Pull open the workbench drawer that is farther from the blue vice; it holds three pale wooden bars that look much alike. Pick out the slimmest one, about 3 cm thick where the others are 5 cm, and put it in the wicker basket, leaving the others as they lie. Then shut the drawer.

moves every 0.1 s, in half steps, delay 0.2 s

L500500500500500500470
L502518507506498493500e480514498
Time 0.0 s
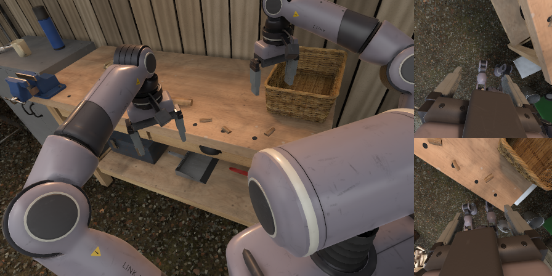C543 R538594394500600500594500535094e592563351 L463601353501600500594499535094e446563285

L507544519515492484500e451536496
L510568530523488473500e429558493
L513584539529486467500
L515590542531484466500
L515590542533482466500
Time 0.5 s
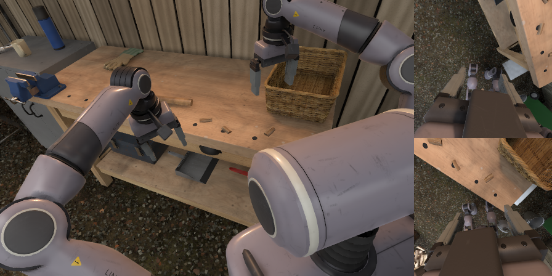C543 R538594394500600500594500535094e592563351 L466618360520596520587473541064e433574282

L516590544534482464500e453560477
L515590546532482464500
L515590548531480466500e462570495
L515588548531478466500e466576502
L516584551531478466500
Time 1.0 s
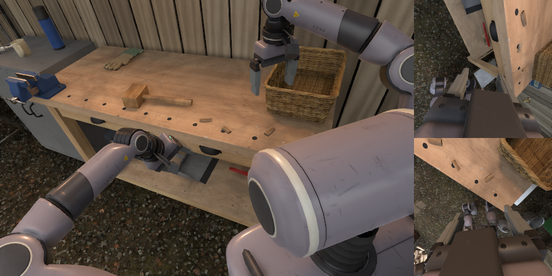C543 R538594394500600500594500535094e592563351 L469641372539577550567439542064e420591278

L517582553533480466500
L517576555531480466500
L517570553529482467500e516518563
L517564555530484469500e519540570
L513560562530482469500e514580565
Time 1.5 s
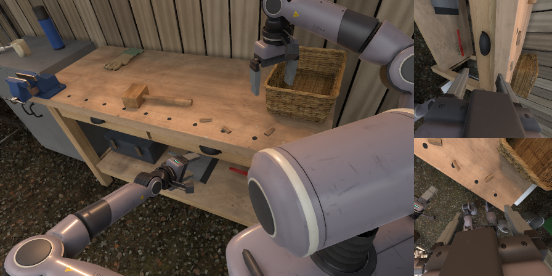C543 R538594394500600501594500535094e592563351 L474664388547541578534410527064e419604288

L513556567531484466500
L517548570531486466500e529614557
L519540568528488471500e540598556
L519526562519492479500
L521514554510496488500
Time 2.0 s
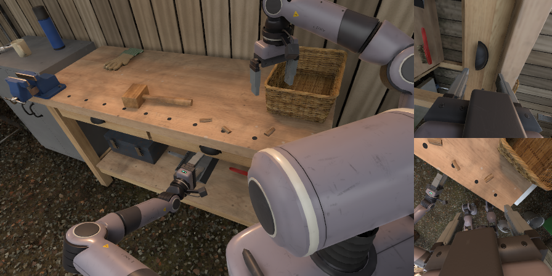C543 R538594394500600501594500535094e592563351 L477676404543507590506400505064e425630304

L522504551506498495500
L524502547
L520502544
L516500536
hold
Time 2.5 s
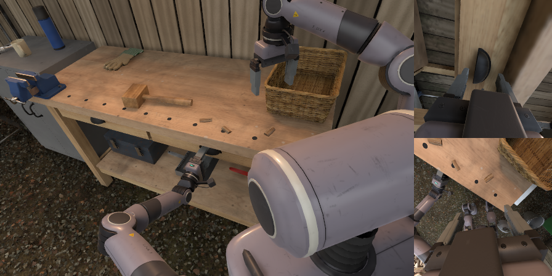C543 R538594394500600500594500535094e591563351 L483678417542500591500400500064e435636315

hold
L500500500
hold
L500500500500500500460
L500500500500500500460
